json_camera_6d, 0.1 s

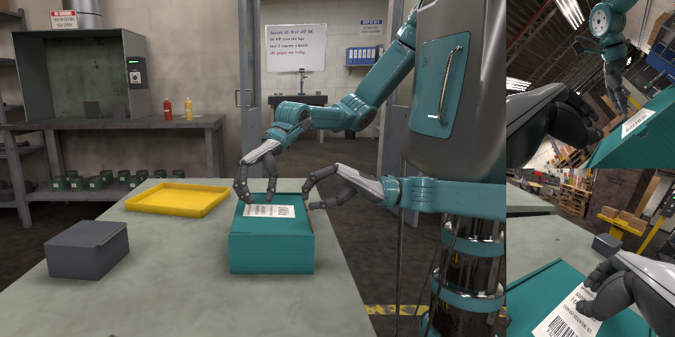R 14 65 770, 8 98 -18, -98 5 -19, 27, tips 15 27 124, 21 67 125, 4 70 125. L 120 64 714, -83 52 19, 55 81 17, 13, tips 15 -33 124, 21 -61 125, 4 -61 125. Base. Camera 370, -2 -97 -25
{"right": {"position": [0.014, 0.065, 0.770], "rotation": [0.175, -0.191, -0.966, -0.981, 0.048, -0.187], "gripper": 0.027, "thumb": [0.015, 0.027, 0.124], "index": [0.021, 0.067, 0.125], "middle": [0.004, 0.070, 0.125]}, "left": {"position": [0.120, 0.064, 0.714], "rotation": [0.061, -0.249, 0.967, 0.553, 0.815, 0.175], "gripper": 0.013, "thumb": [0.015, -0.033, 0.124], "index": [0.021, -0.061, 0.125], "middle": [0.004, -0.061, 0.125]}, "base": [0.000, 0.000, 0.000]}

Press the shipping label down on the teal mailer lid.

{"right": {"position": [0.045, 0.067, 0.770], "rotation": [0.108, -0.170, -0.980, -0.994, -0.024, -0.106], "gripper": 0.026, "thumb": [0.015, 0.026, 0.124], "index": [0.021, 0.067, 0.125], "middle": [0.004, 0.068, 0.125]}, "left": {"position": [0.115, 0.062, 0.666], "rotation": [0.099, -0.244, 0.965, 0.557, 0.817, 0.150], "gripper": 0.013, "thumb": [0.015, -0.033, 0.124], "index": [0.021, -0.061, 0.125], "middle": [0.004, -0.061, 0.125]}, "base": [0.000, 0.000, 0.000]}
